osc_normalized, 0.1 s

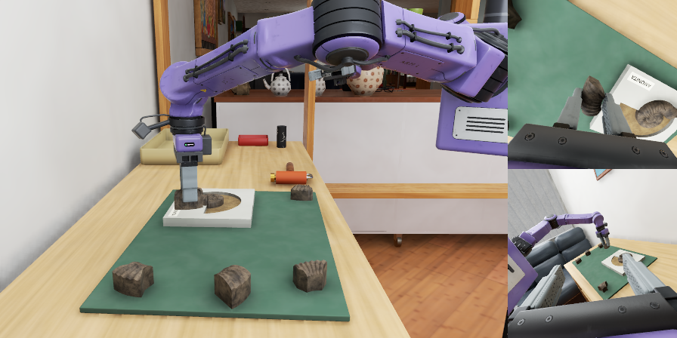R 487 -159 324, 1 100 -7, 98 -2 -18, 94. L 543 446 108, 1 0 -100, 70 -72 0, 35. Camera 25 1075 371, 49 -84 -26, -86 -50 0

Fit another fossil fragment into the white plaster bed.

[0.000, 0.000, 0.000, 0.000, 0.000, 0.000, -1.00, 0.026, -0.049, 0.036, -0.001, -0.001, -0.226, 1.00]
